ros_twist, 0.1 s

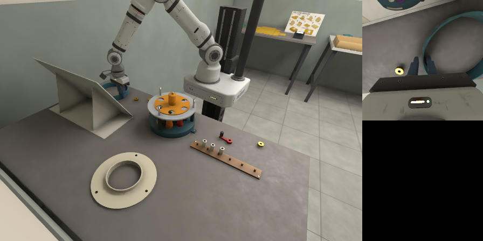R 460 -335 27, -1 0 -100, -2 -100 0, 20. Base. Camera 993 458 578, -64 -44 -63, -59 80 5

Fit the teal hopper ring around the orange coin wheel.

twist: {linear: {x: -0.001, y: 0.001, z: -0.008}, angular: {x: 0.00, y: 0.00, z: 0.00}}
gripper: {position: 0.011}
cmd_vel: {linear: {x: 0.000, y: 0.000}, angular: {z: 0.00}}
